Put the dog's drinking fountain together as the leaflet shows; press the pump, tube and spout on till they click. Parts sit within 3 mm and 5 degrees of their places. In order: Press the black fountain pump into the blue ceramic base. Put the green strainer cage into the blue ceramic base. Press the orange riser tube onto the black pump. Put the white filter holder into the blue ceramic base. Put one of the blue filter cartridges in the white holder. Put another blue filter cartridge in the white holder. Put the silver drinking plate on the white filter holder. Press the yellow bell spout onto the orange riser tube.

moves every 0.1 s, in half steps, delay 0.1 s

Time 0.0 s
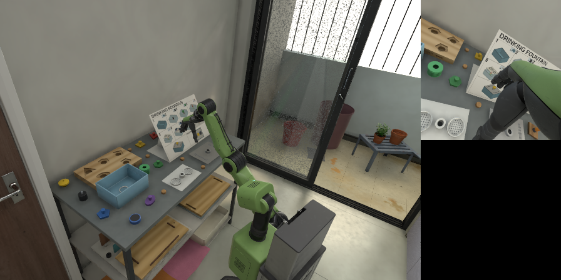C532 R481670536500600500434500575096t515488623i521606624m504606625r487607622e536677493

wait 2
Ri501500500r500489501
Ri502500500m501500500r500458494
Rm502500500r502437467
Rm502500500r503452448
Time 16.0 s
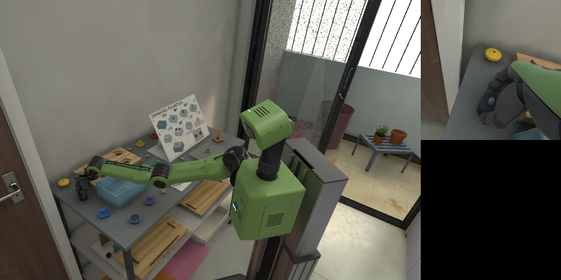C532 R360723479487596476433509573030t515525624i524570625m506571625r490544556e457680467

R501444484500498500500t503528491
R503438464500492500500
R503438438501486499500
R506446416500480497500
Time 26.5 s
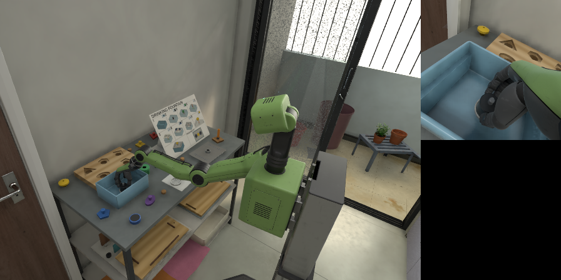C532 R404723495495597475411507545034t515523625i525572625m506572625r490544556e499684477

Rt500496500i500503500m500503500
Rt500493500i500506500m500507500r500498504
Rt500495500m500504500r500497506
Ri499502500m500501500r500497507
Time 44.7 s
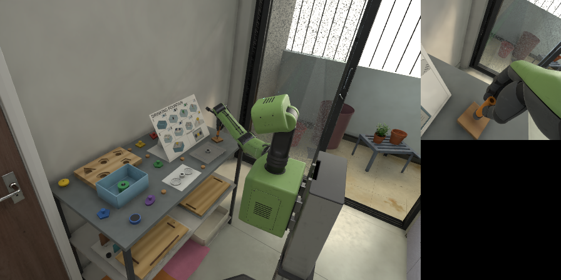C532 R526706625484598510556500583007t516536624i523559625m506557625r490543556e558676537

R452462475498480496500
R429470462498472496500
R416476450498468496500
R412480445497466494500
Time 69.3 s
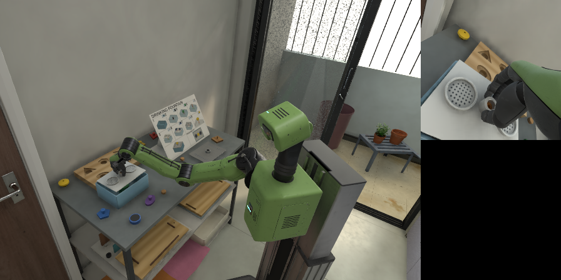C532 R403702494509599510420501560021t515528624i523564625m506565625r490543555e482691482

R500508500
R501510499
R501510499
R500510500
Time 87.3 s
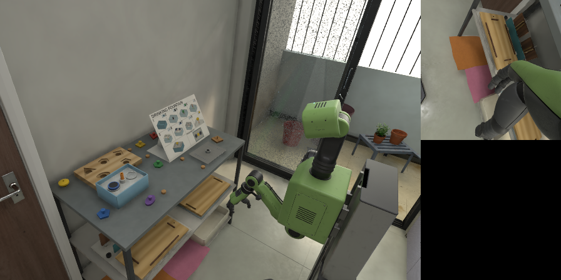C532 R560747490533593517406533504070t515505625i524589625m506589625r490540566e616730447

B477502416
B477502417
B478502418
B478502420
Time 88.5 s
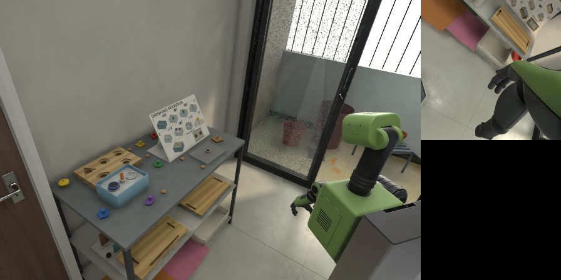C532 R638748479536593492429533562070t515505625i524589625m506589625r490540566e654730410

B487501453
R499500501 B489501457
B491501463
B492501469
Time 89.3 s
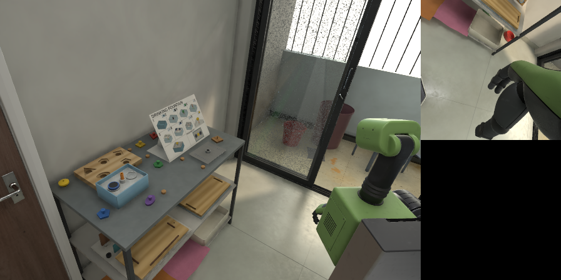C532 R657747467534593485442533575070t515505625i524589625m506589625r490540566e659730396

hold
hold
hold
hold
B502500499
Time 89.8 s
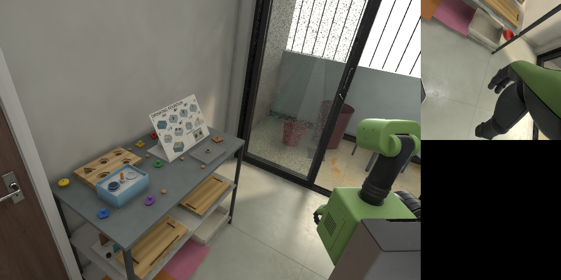C532 R657747466534593485443533575070t515505625i524589625m506589625r490540566e659730396

B506500498
B511500497
B516500494
B520500491
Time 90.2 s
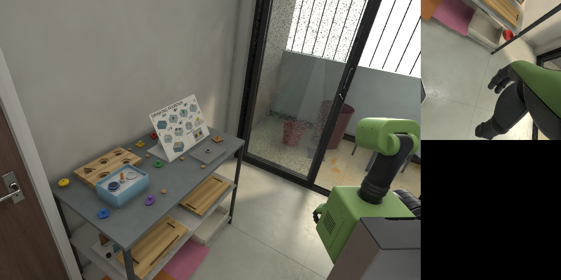C532 R657747470534593485443533575070t515505625i524589625m506589625r490540566e659730401

B524500488
B529499486
B533499484
B537499485
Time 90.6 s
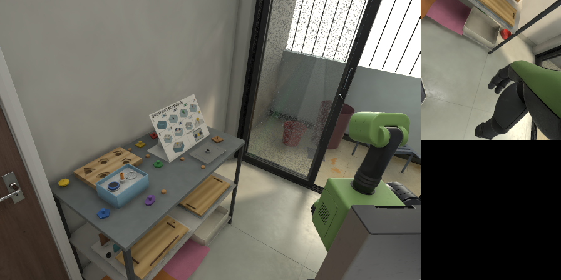C532 R658747480534593484444533576070t515505625i524589625m506589625r490540566e659730412

B541499485
B545498483
B548498483
B552498484
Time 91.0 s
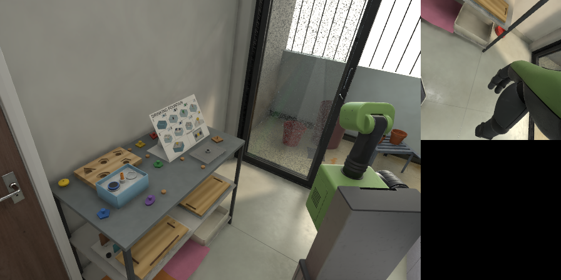C532 R661747497533593483448533578070t515505625i524589625m506589625r490540566e659730430

B555498484
B558498484
B561498484
B564498484
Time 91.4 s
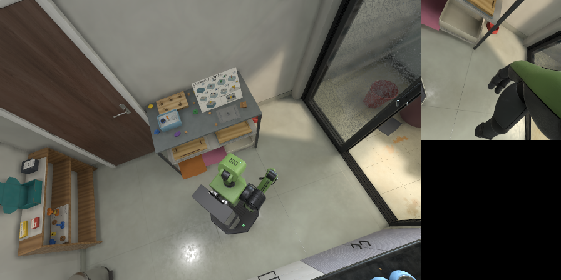C564 R560916353515593466509533594070t515505625i524589625m506589625r490540566e514899300

B566498484
B567498484
B569498483
B571498483
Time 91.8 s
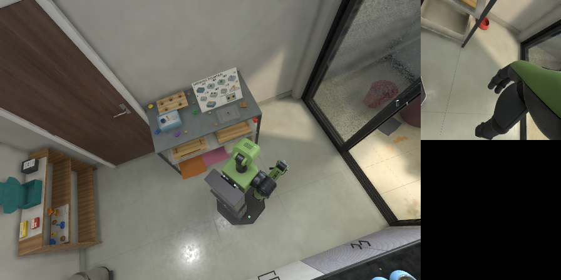C564 R584916372512593465515533593070t515505625i524589625m506589625r490540566e537899325

B573498482
B573498482
B574498482
B574498482
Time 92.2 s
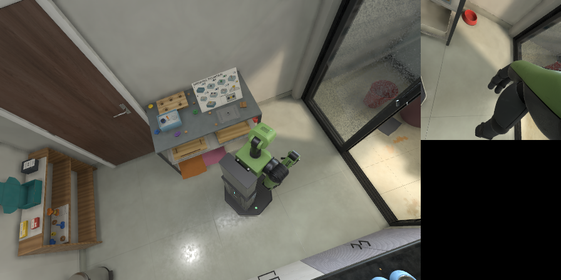C564 R608916390510593464521533592070t515505625i524589625m506589625r490540566e559899345

B575498481
B575498481
B574498482
B573499482
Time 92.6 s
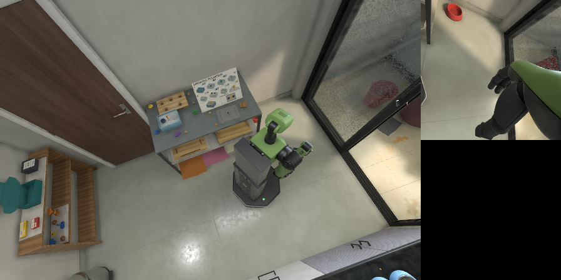C564 R632916404508593464526533591070t515505625i524589625m506589625r490540566e577899360

B573499482
B572498480
B570498480
B568499483
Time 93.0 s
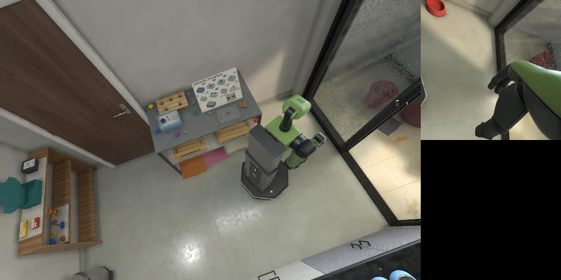C564 R661916420506593463532533589070t515505625i524589625m506589625r490540566e606899382

B566499485
B564499483
B561499484
B558499485
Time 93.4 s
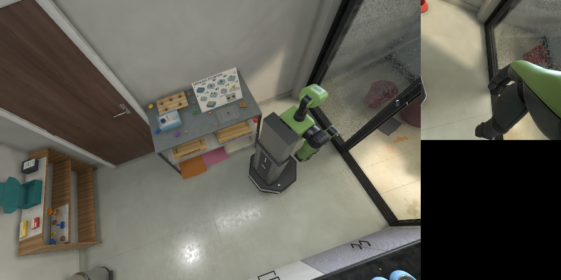C564 R686916432504593463536533587070t515505625i524589625m506589625r490540566e629899396

B555499485
B552499486
B549499488
B546499489
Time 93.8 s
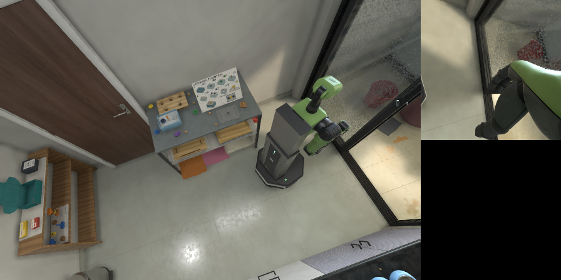C564 R707916440502593463540533585070t515505625i524589625m506589625r490540566e647899407

B542499490
B538500492
B534500493
B530500492
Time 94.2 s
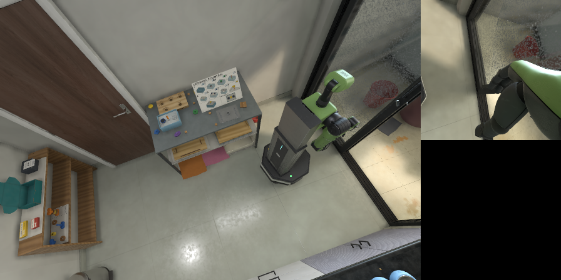C564 R723916446501593463543533584070t515505625i524589625m506589625r490540566e661899414

B525500493
B521500495
B517500496
B512500496
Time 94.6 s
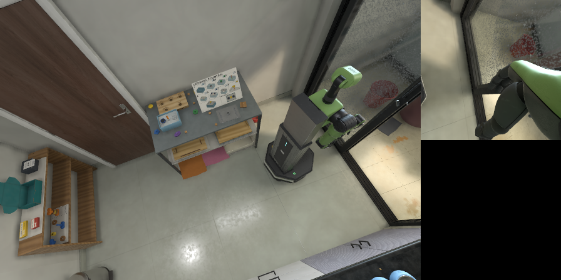C564 R732916449500593463545533583070t515505625i524589625m506589625r490540566e670899418

B508500497
hold
hold
hold
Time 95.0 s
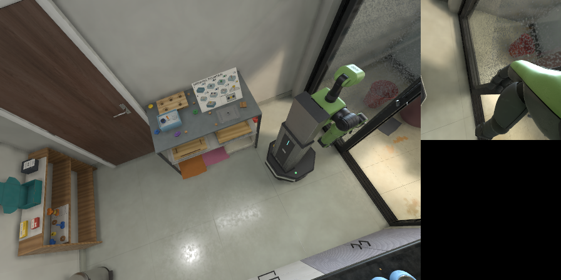C564 R735916450500593463545533583070t515505625i524589625m506589625r490540566e671899419

B501500501
B502500504
B503500509
B505500515
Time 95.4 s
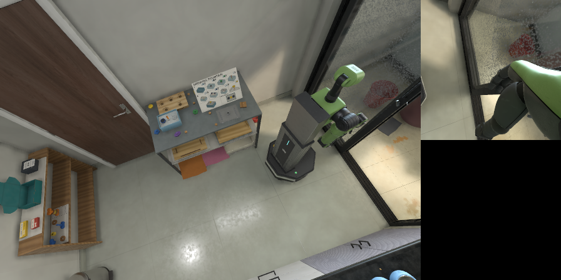C564 R735916451500593463544533583070t515505625i524589625m506589625r490540566e672899420

B507500520
B509500525
B511500530
B513500535
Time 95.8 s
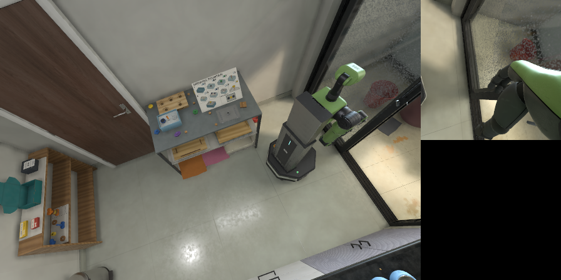C564 R737916458503593463539533586070t515505625i524589625m506589625r490540566e677899424

R500500502 B514501540
B516501544
B518501547
B519501552
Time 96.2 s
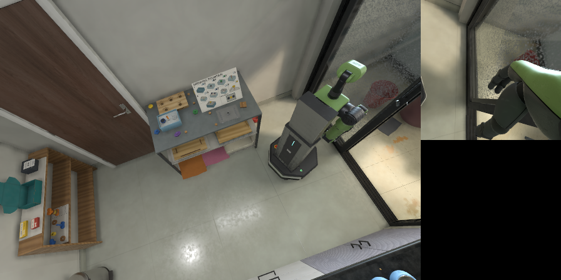C564 R740916474507593464528533590070t515505625i524589625m506589625r490540566e685899433

B520501557
B522501560
B524502564
B525502568
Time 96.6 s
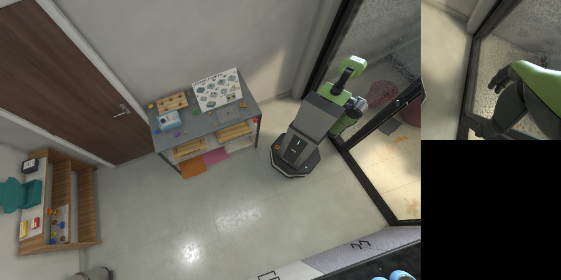C564 R742916495513593465512533594070t515505625i524589625m506589625r490540566e695899446

B526502570
B527502572
B528502575
R500500502 B528502577
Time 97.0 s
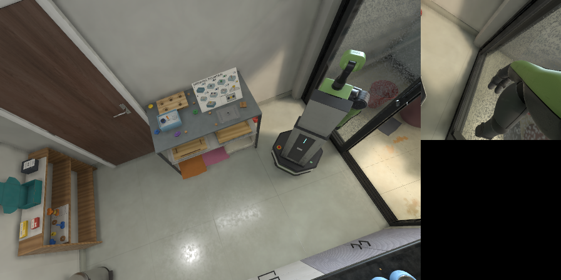C564 R738916523520593469492533594070t515505625i524589625m506589625r490540566e703899465

B529503580
B530503582
B531503581
B531503582
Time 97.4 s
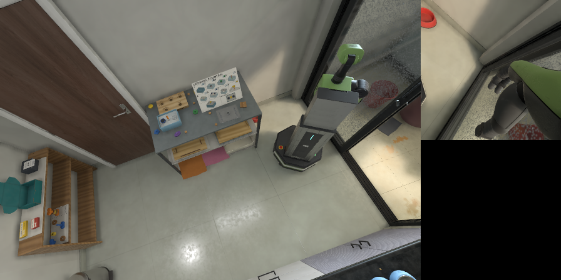C564 R728916549527593474472533590070t515505625i524589625m506589625r490540566e706899482

B531503583
B532503584
B532503584
B532503585
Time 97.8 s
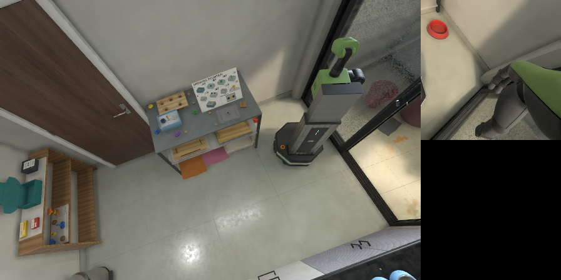C564 R707916579533593483447533578070t515505625i524589625m506589625r490540566e705899512

B531503584
B531503584
B531503583
B531503581
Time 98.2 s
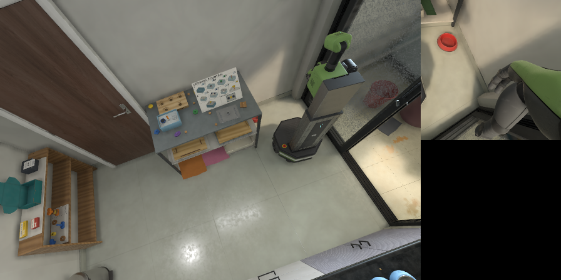C564 R681916600536593492428533561070t515505625i524589625m506589625r490540566e697899534

B530503580
B529503578
B529503576
B528503573
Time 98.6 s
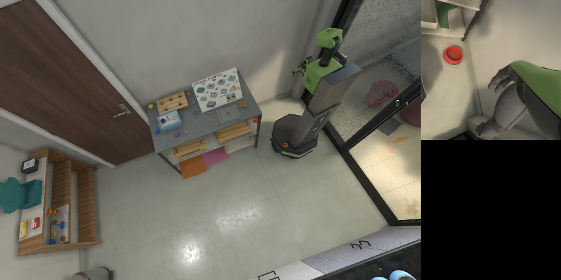C564 R656916612537593500417533544070t515505625i524589625m506589625r490540566e687899549

B527503571
B526502568
B524502565
B523502563
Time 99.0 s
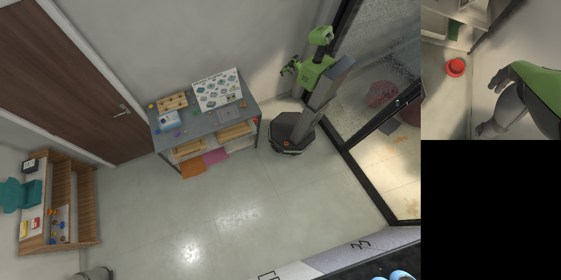C564 R625916619536593509408533522070t515505625i524589625m506589625r490540566e669899566

B522502559
B521502554
B519502551
B517502547
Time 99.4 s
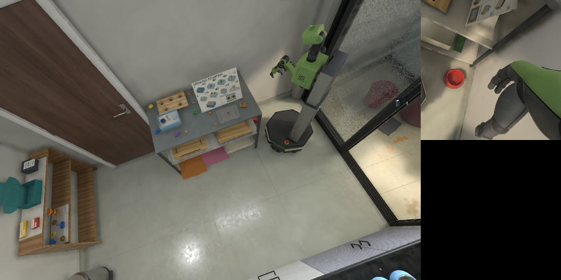C564 R602916618534593516406533505070t515505625i524589625m506589625r490540566e655899575

B516502543
B514502538
B513502533
B511501529
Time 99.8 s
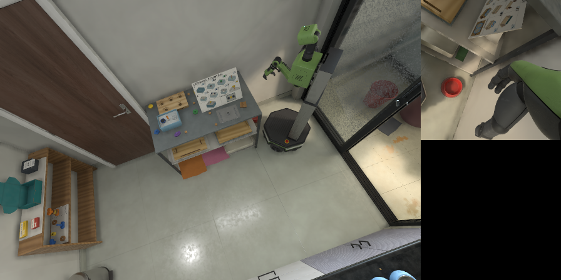C564 R585916615531593520406533493070t515505625i524589625m506589625r490540566e644899579

B509501525
B507501521
B506501517
R502500500 B504501512
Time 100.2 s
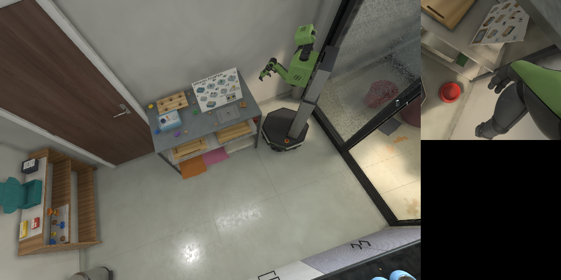C564 R576916613530593522407533486070t515505625i524589625m506589625r490540566e639899581

B502501507
hold
hold
B500500501
